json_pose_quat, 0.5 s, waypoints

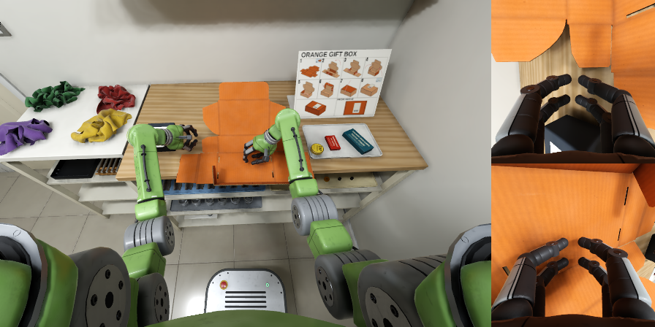R 583 -20 903, 4 47 -88, 5 88 47, 14, tips 18 -14 146, 18 15 147, -18 16 147, -18 -16 147. L 661 233 946, 62 -35 -70, -74 3 -67, 9, tips 18 15 144, 18 -10 145, -18 -12 144, -18 11 144. Base. Head 0 56. Camera 101 1 1575, 56 0 -83, 0 -100 0
{"right": {"position": [0.583, -0.020, 0.903], "rotation": [0.012, 0.027, 0.970, 0.242], "gripper": 0.014, "thumb": [0.018, -0.014, 0.146], "index": [0.018, 0.015, 0.147], "middle": [-0.018, 0.016, 0.147], "ring": [-0.018, -0.016, 0.147]}, "left": {"position": [0.661, 0.233, 0.946], "rotation": [0.135, -0.596, 0.705, -0.361], "gripper": 0.009, "thumb": [0.018, 0.015, 0.144], "index": [0.018, -0.010, 0.145], "middle": [-0.018, -0.012, 0.144], "ring": [-0.018, 0.011, 0.144]}, "base": [0.000, 0.000, 0.000], "head": [0.001, 0.977]}

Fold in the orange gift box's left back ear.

{"right": {"position": [0.581, -0.021, 0.892], "rotation": [0.008, 0.028, 0.970, 0.241], "gripper": 0.029, "thumb": [0.018, -0.028, 0.149], "index": [0.018, 0.016, 0.147], "ring": [-0.018, -0.021, 0.148]}, "left": {"position": [0.703, 0.222, 0.909], "rotation": [0.110, -0.579, 0.728, -0.350], "gripper": 0.000, "thumb": [0.019, -0.009, 0.132], "index": [0.018, 0.020, 0.126], "middle": [-0.018, 0.019, 0.125], "ring": [-0.018, -0.019, 0.125]}}
